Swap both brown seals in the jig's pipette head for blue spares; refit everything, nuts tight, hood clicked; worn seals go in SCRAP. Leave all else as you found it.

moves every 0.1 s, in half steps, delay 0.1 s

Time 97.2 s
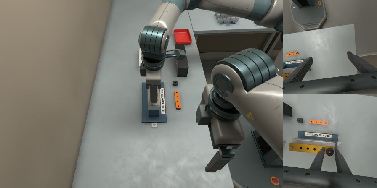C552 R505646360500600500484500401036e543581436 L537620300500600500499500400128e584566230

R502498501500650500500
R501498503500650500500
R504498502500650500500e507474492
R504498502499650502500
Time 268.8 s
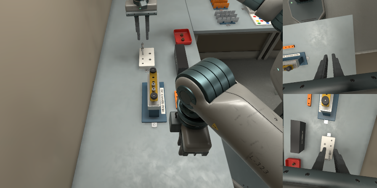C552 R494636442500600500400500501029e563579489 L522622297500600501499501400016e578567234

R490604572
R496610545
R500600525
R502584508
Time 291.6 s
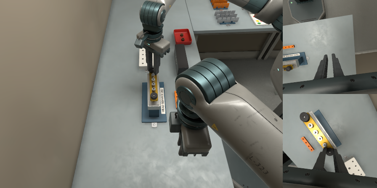C552 R505646395500600500427500568025e552575467 L522622297500600501499501400016e578567234

hold
R501498503500500500515
hold
hold
hold
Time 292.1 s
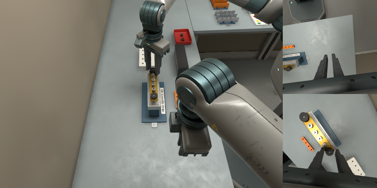C552 R505646395500600500427500569040e552575467 L522622297500600501499501400016e578567234

R503496499
R503492499
R503474499500496500500
R503448499500486500500
R502438476500458500500
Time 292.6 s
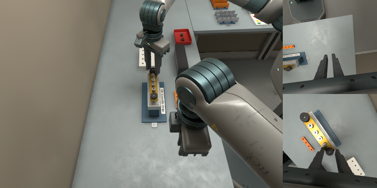C552 R505645395500600500427500568040e552575466 L522622297500600500499500400016e578567234

R503450440500418500500e485486444
R502472405500386500500
R501488382500368500500
R501496373500362500500
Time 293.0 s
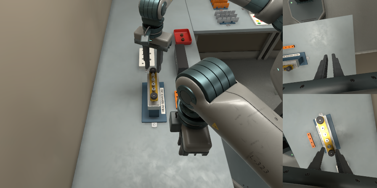C552 R505637387500600500407500537040e550572459 L522622297500600500499500400016e578567234

R501498368500360500500
R503508386500372500500
R505526416499392502500
R503542454497424501500
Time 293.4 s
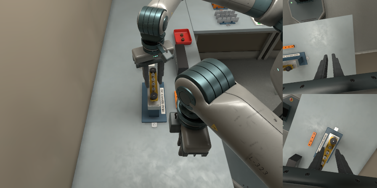C552 R505637364501600501411501454040e544577438 L522622297500600501499501400016e578567234

R502552480497456501500
R501546494e492526493
R503528499
hold
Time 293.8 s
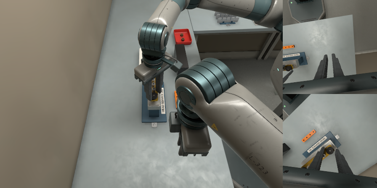C552 R505644360500600500426500433040e543582436 L522622297500600500499500400016e578567234

R504500502
hold
hold
R501498503500542500460
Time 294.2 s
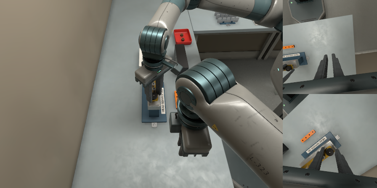C552 R505646360500600500426500432040e542582436 L522622297500600501499501400016e578567234

R502498501500582500500
R502498501500614500500
R502498501500626500500
R502498501500630500500
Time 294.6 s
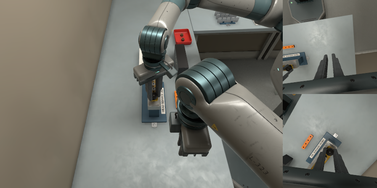C552 R505646360500600500408500462025e543581436 L522622297500600501499501400016e578567234

R502498501500624500500
R502498501500590500500
hold
hold
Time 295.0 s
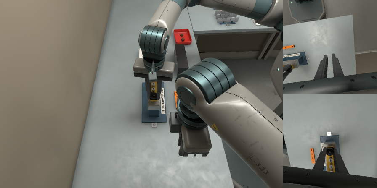C552 R505646360500600500404500528025e543578436 L522622297500600501499501400016e578567234

hold
hold
hold
R502498501500544500500e504488493
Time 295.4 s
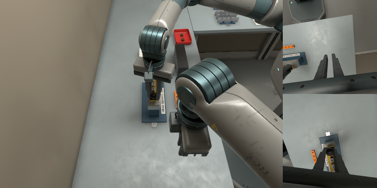C552 R505646360500600500407500536025e544578436 L522622297500600501499501400016e578567234

R502498501500580500500
R502498501500578500500
R502498501500548500500
hold
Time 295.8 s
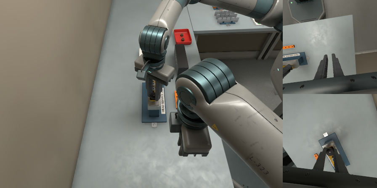C552 R505646360500600500424500565025e544575436 L522622297500600501499501400016e578567234

hold
hold
hold
R502498501500460500511
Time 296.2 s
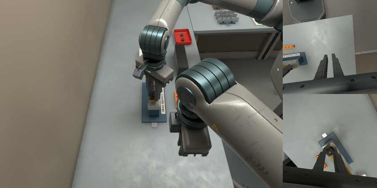C552 R505646360500600500427500568025e544575436 L522622297500600501499501400016e578567234

R502498501500418500500
R501498503500384500500
R501498503500372500500
R503498504500368500500
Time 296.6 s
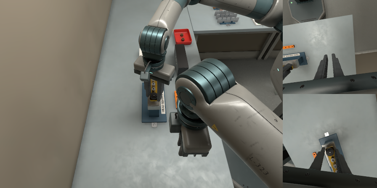C552 R505646360500600500408500539036e544577436 L522622297500600501499501400016e578567234

R503498504500368500500
R504498502500368500500
R502498501500376500500e496516495
R502498501500410500500
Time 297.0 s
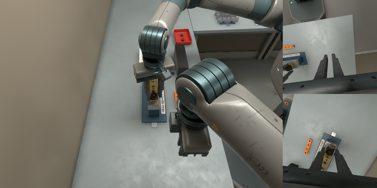C552 R505646360500600500406500466036e543581436 L522622297500600501499501400016e578567234

R502498501500450500500
hold
hold
hold
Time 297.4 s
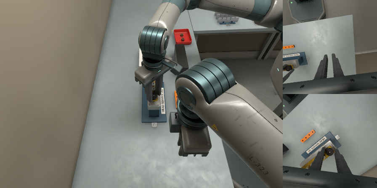C552 R505646360500600500426500433036e543582436 L522622297500600501499501400016e578567234

hold
R503498504500542500464
R503498504500582500500
R501498503500614500500
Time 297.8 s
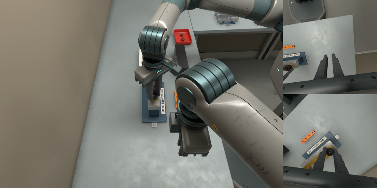C552 R505646360500600500420500440026e543582436 L522622297500600501499501400016e578567234

R501498503500626500500
R502498501499630502500
R502498501499624502500
R501498503502590501500
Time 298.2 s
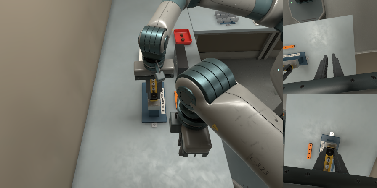C552 R505646360500600500400500506026e543579436 L522622297500600501499501400016e578567234

R501498503502552501500
hold
hold
hold
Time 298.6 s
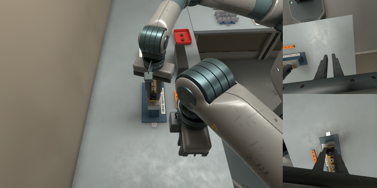C552 R505646360500600500406500535026e544578436 L522622297500600501499501400016e578567234

hold
R501498503501546503500e503488495
R501498503501582503500
R501498503501580503500
hold
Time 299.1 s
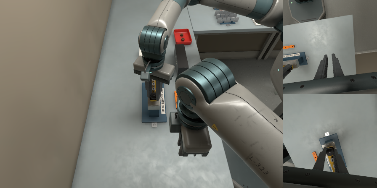C552 R505646360500600500414500552026e544576436 L522622297500600501499501400016e578567234

hold
hold
hold
hold
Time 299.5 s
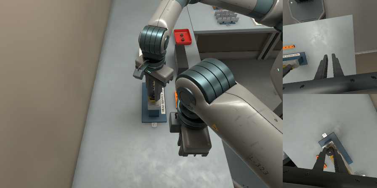C552 R505646360500600500426500567026e544575436 L522622297500600501499501400016e578567234

R502498501500462500511
R502498501500420500500
R502498501500386500500
R504498502500374500500
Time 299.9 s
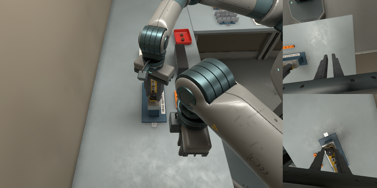C552 R505646360500600500412500547037e544576436 L522622297500600501499501400016e578567234

R504498502500372500500
R504498502500370500500e495518497
R501498503500368500500
R501498503500374500500
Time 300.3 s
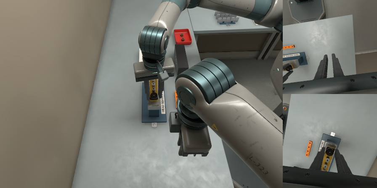C552 R505646360500600500403500476037e543580436 L522622297500600501499501400016e578567234

R504498502500410500500
hold
R504498502500482500500
hold
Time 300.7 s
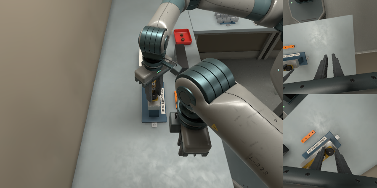C552 R505646360500600500425500433037e542582436 L522622297500600501499501400016e578567234

hold
hold
R501498503500542500463
R501498503500582500500
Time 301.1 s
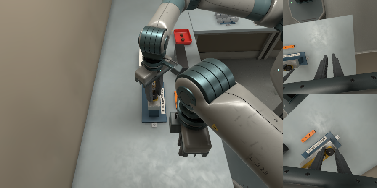C552 R505646360500600500426501433037e542582436 L522622297500600501499501400016e578567234

R501498503499614502500
R502498501499626502500
R502498501499630502500e506478494
R502498501500626500500
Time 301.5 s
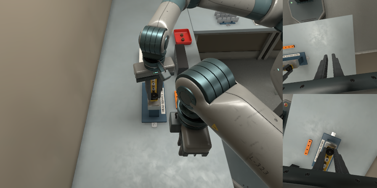C552 R505646360500600500401500487026e543580436 L522622297500600501499501400016e578567234

R502498501500590500500
R502498501500552500500
hold
hold
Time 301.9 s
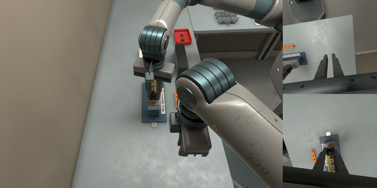C552 R505646360500600500405500533025e544577436 L522622297500600501499501400016e578567234

hold
hold
R501498503500506500515
hold
hold
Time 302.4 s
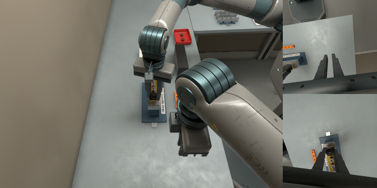C552 R505646360500600500406500534040e544577436 L522622297500600501499501400016e578567234

hold
R504496502
R504492502
R503474504499496502500
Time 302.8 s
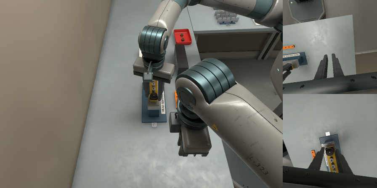C552 R505646360500600500407500536040e544577436 L522622297500600501499501400016e578567234

R502448505499488502500
R502438526500468500500
R504450564500438500500
R503472599500416500500
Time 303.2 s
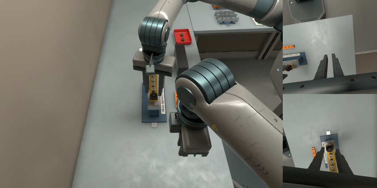C552 R505639362500600500403500526040e545574436 L522622297500600501499501400016e578567234

R503488625500402500500
R503496632501400498500
R503498632501400498500
R504508614501408498500
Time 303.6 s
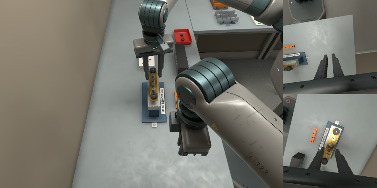C552 R505637381500600500404500473040e547576453 L522622297500600501499501400016e578567234

R504526584500420500500e515530569
R504544552500442500500
R502552526501466498500
R501544510
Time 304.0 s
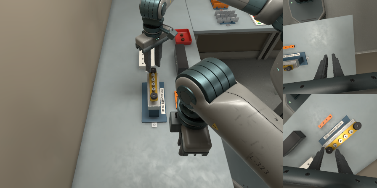C552 R505642395500600500425500434040e550582467 L522622297500600501499501400016e578567234

R501528503
hold
hold
hold
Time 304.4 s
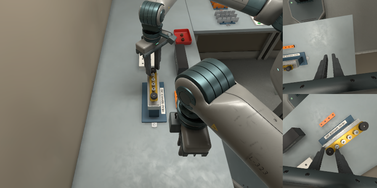C552 R505646395501600500426501432040e549584467 L522622297500600501499501400016e578567234

hold
hold
hold
R503498499
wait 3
R504498502499540502460
R504498502499582502500
